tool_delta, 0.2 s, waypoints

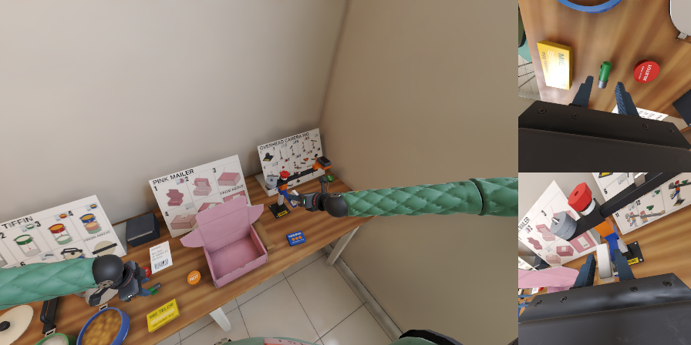R 156 650 531, -58 53 62, 82 37 44, 34. L -421 791 215, 12 99 7, -52 0 85, 40. Base. Camera 864, 0 69 72, 100 0 0

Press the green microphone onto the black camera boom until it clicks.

R500500500500501500499 L500500527
